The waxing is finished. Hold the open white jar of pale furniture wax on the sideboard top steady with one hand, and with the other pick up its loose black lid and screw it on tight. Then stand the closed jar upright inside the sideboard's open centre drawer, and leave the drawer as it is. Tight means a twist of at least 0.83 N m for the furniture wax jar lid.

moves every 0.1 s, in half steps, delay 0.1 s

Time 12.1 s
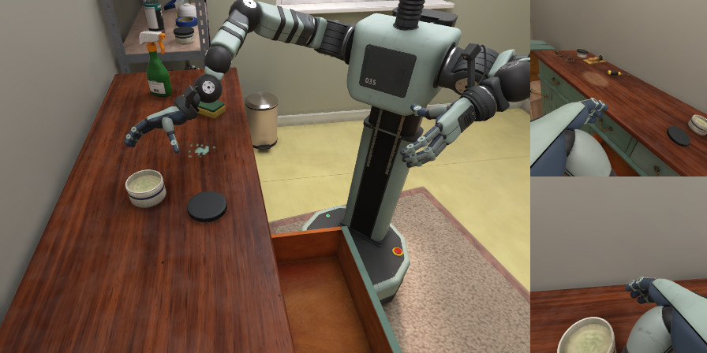C540 R431617417480560422403500525080t513475595i518603596m503604597r489604593e486569510 L566587387422549539537485592080t513531589i518390590m503389591r489389588e680567409

hold
hold
hold
R502502504
hold
hold
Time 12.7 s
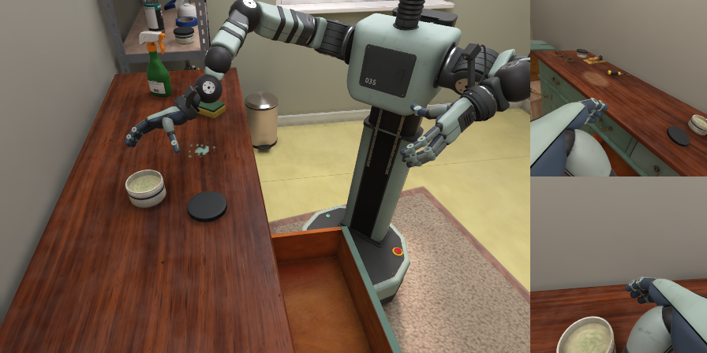C540 R431618418480560422403500525080t513475595i518603596m503604597r489604593e486569510 L566587387422549539537485592080t513531589i518390590m503389591r489389588e680567409

hold
R496516495
R492532487
R489546482
R488550479
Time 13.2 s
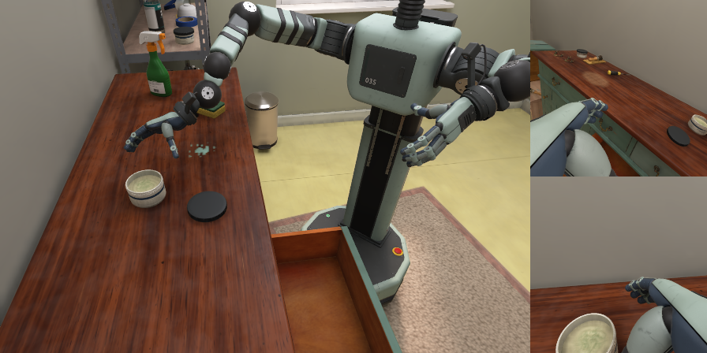C540 R430623415480560423403500525080t513475595i518603596m503604597r489604593e486573507 L566587387422549539537485592080t513531589i518390590m503389591r489389588e680567409

R489552475
R488548472t500502501i500498502m500497502r500499501
R491542471i500499501m500499501r500497503
R493536473t500506503i500496502m500497501r500493505
R495528476t500502502i500496503m500497502r500498501
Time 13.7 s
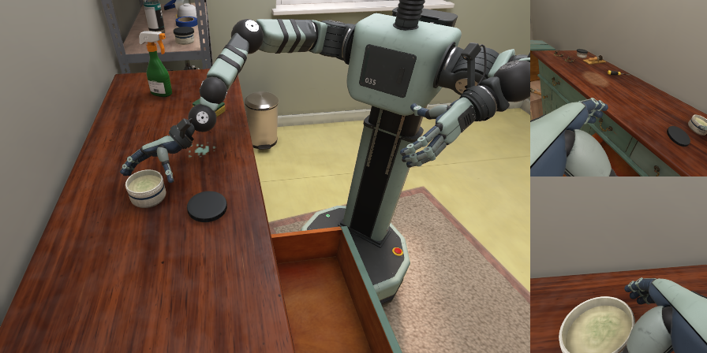C540 R427634408480560423403500525080t513477596i518602597m503602598r489602595e488580498 L566587387422549539537485592080t513531589i518390590m503389591r489389588e680567409

R496520482t500503502i500494503m500494503r500497502
R499510492m500495503r500498502
R500506500m500500499r500495503
Rt500503501i500497501m500501499r500495503
Ri500498501m500501499
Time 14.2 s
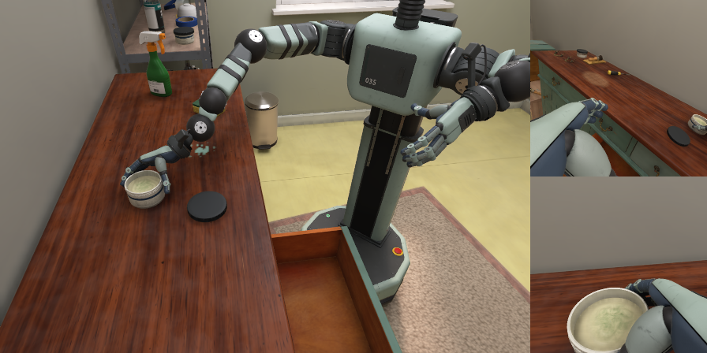C540 R426638405480560422403500525080t513481599i517595600m503598599r490595599e490585493 L566587387422549539537485592080t513531589i518390590m503389591r489389588e680567409

Rt500505502i500496502m500498501r500497502
Rt500505502i500496502m500497502r500497501
Rt500506502i500496502m500497502r500497501
Rt500507502i500495502m500496502r500497501
Rt500507502i500495502m500496501
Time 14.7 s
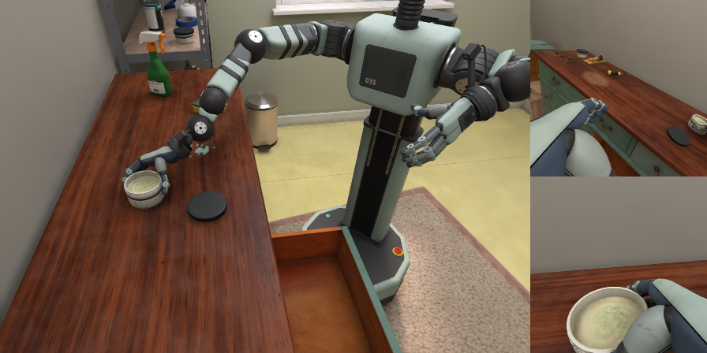C540 R426638405480560422403500525080t513489601i517589603m503595601r490591601e490585493 L566587387422549539537485592080t513531589i518390590m503389591r489389588e680567409

Rt500507502i500495502m500496502r500498501
Rt500507502i500494503m500494503r500496501
Rt500508503i500494503r500495500
Rt500509503i500492503m500495502r500495500
Rt501512503i500490503
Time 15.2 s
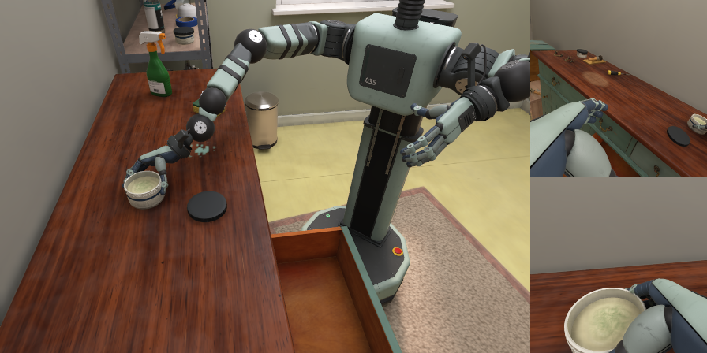C540 R426637405479560422403500525080t512489602i518589604m503588605r490585602e490585493 L566587387422549539537485592080t513531589i518390590m503389591r489389588e680567409

hold
hold
R502478504 L492508511499500502500t499497503i500505504m500504503r500504503
R507458510500498500500t501514502i499489503m500499500 L484514523499498504500t499496504i500507505m500505504r500505504
R526446529500490500500t502515502i499488503 L478520534498496506500t500496504i500507505m500505504r500505504
R550456551500478500500 L473524540497496508500t500497503m500504504r500504504
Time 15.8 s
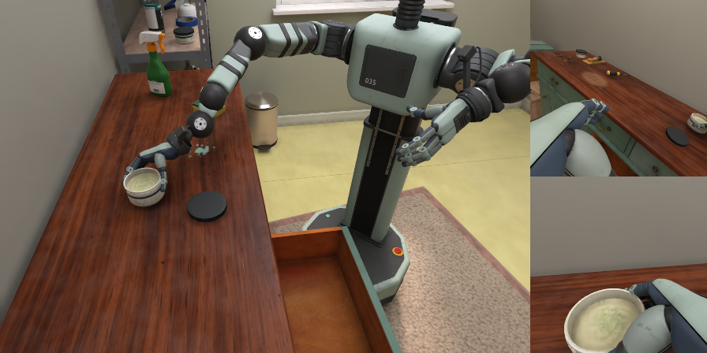C540 R427632405481560422403500524080t512492603i518590604m503586605r490584602e488579498 L563589389421548538536486592080t512528592i518395594m503393594r489393590e679567408

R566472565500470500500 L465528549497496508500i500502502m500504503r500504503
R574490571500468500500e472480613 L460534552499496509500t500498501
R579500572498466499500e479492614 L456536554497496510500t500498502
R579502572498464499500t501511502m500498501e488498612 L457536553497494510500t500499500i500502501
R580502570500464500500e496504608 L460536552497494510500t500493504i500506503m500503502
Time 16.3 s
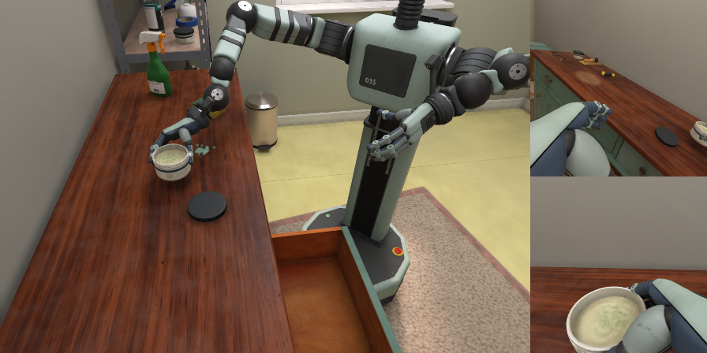C540 R444627420499560420400500501080t513494604i517590604m503586605r490584602e483573522 L554596400417543534534491594080t513525594i518397596m503397597r489397594e672563405

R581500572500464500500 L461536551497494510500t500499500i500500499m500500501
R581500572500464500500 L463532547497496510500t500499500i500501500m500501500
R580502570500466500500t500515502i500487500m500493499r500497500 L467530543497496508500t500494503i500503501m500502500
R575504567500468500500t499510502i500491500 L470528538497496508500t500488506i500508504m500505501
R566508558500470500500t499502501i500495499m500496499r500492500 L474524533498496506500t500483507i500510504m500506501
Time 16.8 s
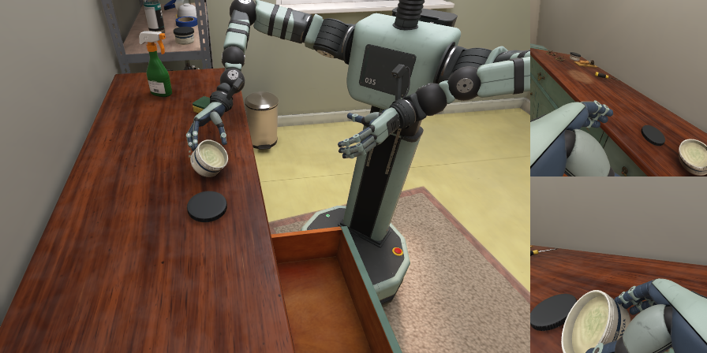C540 R467627440526560424406500467057t513508606i517574607m503581606r490583602e485580555 L542604414411536529530496595080t513520597i518402598m503400598r489397594e648558400

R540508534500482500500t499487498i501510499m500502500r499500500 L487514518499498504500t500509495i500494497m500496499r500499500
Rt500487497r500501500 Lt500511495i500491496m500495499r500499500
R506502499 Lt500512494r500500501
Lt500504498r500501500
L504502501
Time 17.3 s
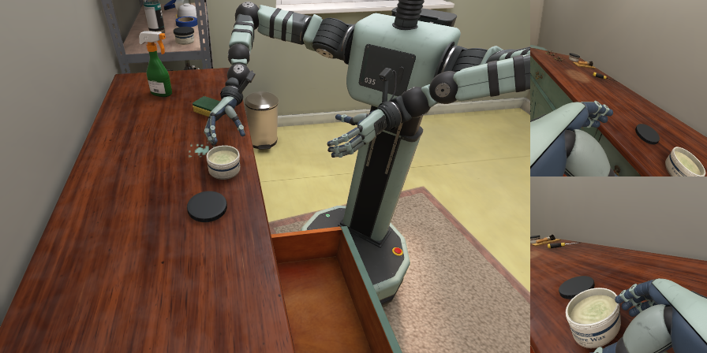C540 R475628446534560428410500457070t513499605i518581606m503581605r490581602e486583560 L539607417410534527528498596080t513522596i518398596m503398598r489396594e643558399

hold
Rt500499500r500501500 L502502501
R498500496t500496500i500504500m500504500r500505500
R488500489t500493499i500507499m500507500r500507500
R482502484t500490498i500509497m500510499r500510499
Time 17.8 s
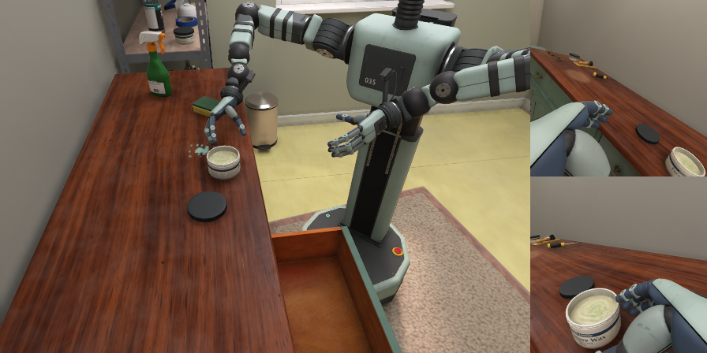C540 R474628446534560427410500457076t513495604i518584606m503583605r490584602e486583559 L539606417410534527528498596080t513523596i518398596m503398598r489397594e643558399

R479502482t500489496i500509496m500511497r500511496
R477500484t500489495i500511494m500511495r500511495
R479500485t501489493i500514492m500512493r500511493
R487504481t498491494i500514492m500509494r500509494
R496510475t500494496i500511493
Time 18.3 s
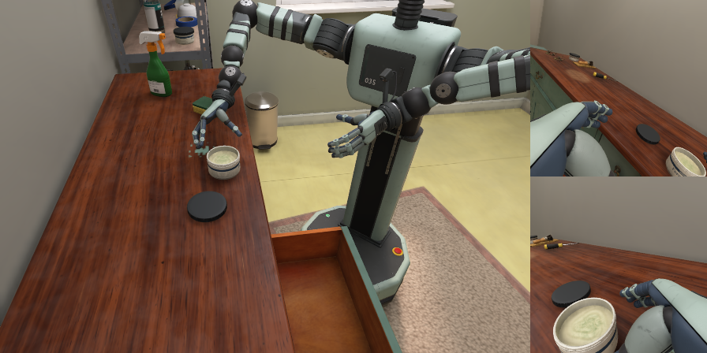C540 R468628441534560427410500457080t513479598i518597601m503600599r490600596e484579553 L539607417410534527528498596080t513523596i518398596m503398598r489397594e643558399

R505518469t500497498i500507494
R513524465i500505496m500501499
R519530464i500504496
R519530467t500501501i500501499m500496503r500496503
R517526473t500503502i500499500m500496503
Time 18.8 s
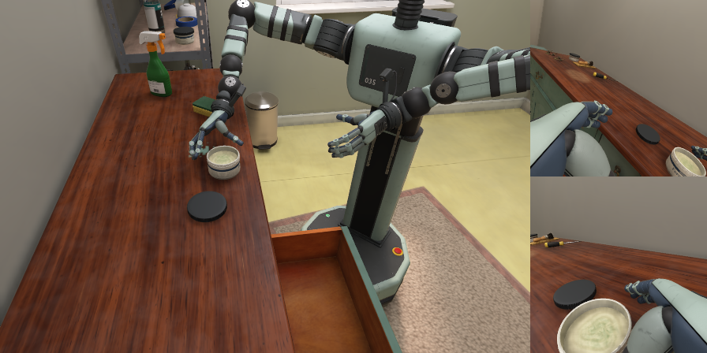C540 R469634433534560428410500457080t513475595i517603597m503604597r490604593e482578541 L539607417410534527528498596080t513523596i518398596m503398598r489397594e643558399

R515522479m500497502r500497502
R509514487
R505508496t500501501
hold
Ri501497501m500499501
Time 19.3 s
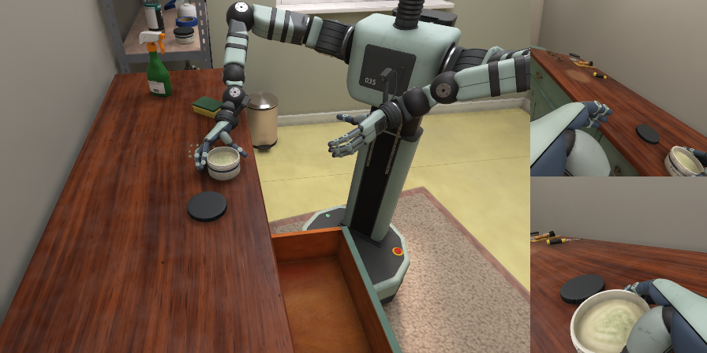C540 R471637429534560427410500457080t513478597i517599599m503600599r490600596e481578537 L540606417410534527528498596080t513523596i518398596m503398598r489397594e643558399

Rt500498498i500496501m500496502r500496503
Rt500506502i500488505m500498500r500493505
Rt499508504i500491504m500499500r500490506
Rt499509504i500494502r500492504
hold
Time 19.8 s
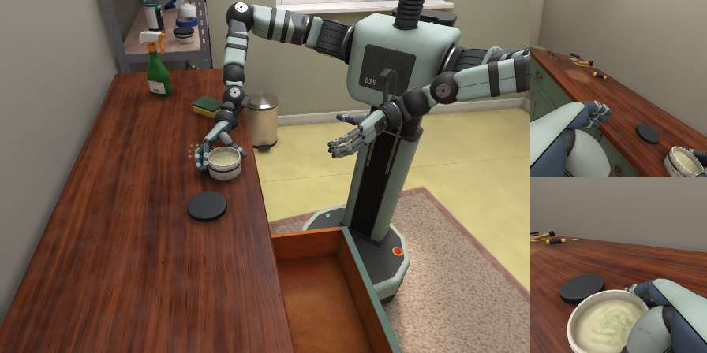C540 R471637429534560427410500457080t513479597i518591603m503598600r490594600e481578537 L539607417410534527528498596080t513523596i518398596m503398598r489397594e643558399

hold
hold
hold
hold
Rt502501500i498496501
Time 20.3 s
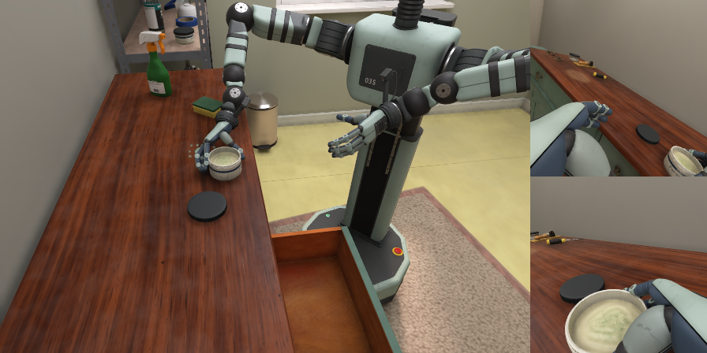C540 R471638429534560427410499457080t512485600i519591603m503598600r490590602e481578537 L540607417410534527528498596080t513523596i518398596m503398598r489397594e643558399

hold
hold
R511502505 L489514512499498504500
R519502511 L472528524497496508500
R524502515 L455542539496492512500
R525502516 L443550548497490515500e366518507
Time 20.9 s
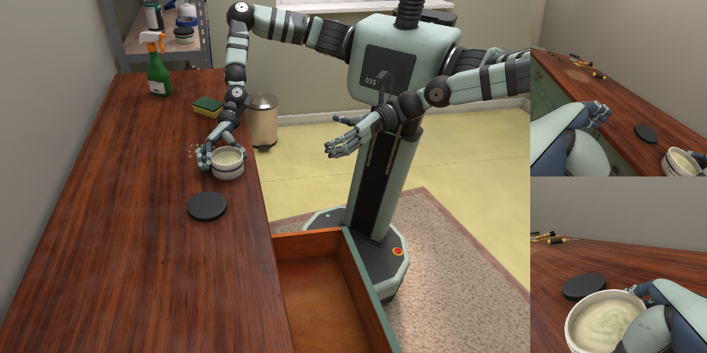C540 R474637430534560427410499457080t514485600i518591604m503598600r490590602e481578539 L535610420408532525526500596080t513523596i518398596m503398598r489397594e631561397

R525502516 L443554548497490515500e345492540
R527500514 L447550543495490514500e354494557
R524500515 L453544540496494512500e390518546
R522502511t502501501i499498501 L464540533497494510500e422538530
R516502505t500500501i500499500 L474532523497494508500e449538520
